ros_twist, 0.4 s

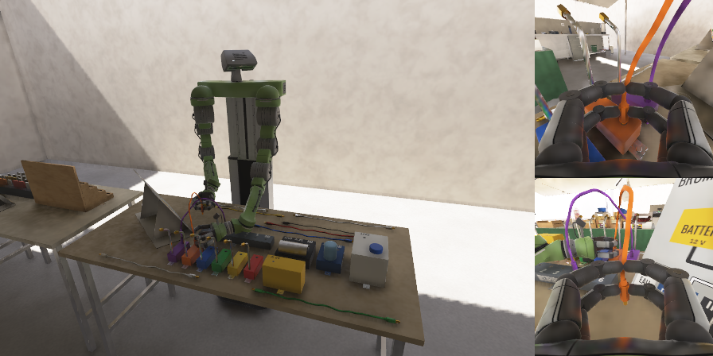R 453 -58 110, 97 23 -5, 23 -97 0, 0, tips 19 -8 129, 18 6 130, -18 12 129, -18 -12 129. L 688 25 81, 64 -76 -8, -77 -64 -1, 0, tips 19 9 130, 18 -6 129, -18 -11 129, -18 12 129. Base. Camera 1669 706 827, -88 -29 -38, -30 95 -3

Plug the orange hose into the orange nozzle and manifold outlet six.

right_twist: {linear: {x: 0.000, y: 0.000, z: 0.000}, angular: {x: 0.00, y: 0.00, z: 0.00}}
right_gripper: {position: 0.000}
right_thumb: {thumb_x: 0.000, thumb_y: 0.000, thumb_z: 0.000}
right_index: {index_x: 0.000, index_y: 0.000, index_z: 0.000}
right_middle: {middle_x: 0.000, middle_y: 0.000, middle_z: 0.000}
right_ring: {ring_x: 0.000, ring_y: 0.000, ring_z: 0.000}
left_twist: {linear: {x: -0.004, y: 0.000, z: -0.005}, angular: {x: -0.08, y: 0.06, z: 0.00}}
left_gripper: {position: 0.000}
left_thumb: {thumb_x: 0.000, thumb_y: 0.000, thumb_z: 0.000}
left_index: {index_x: 0.000, index_y: 0.000, index_z: 0.000}
left_middle: {middle_x: 0.000, middle_y: 0.000, middle_z: 0.000}
left_ring: {ring_x: 0.000, ring_y: 0.000, ring_z: 0.000}
cmd_vel: {linear: {x: 0.000, y: 0.000}, angular: {z: 0.000}}
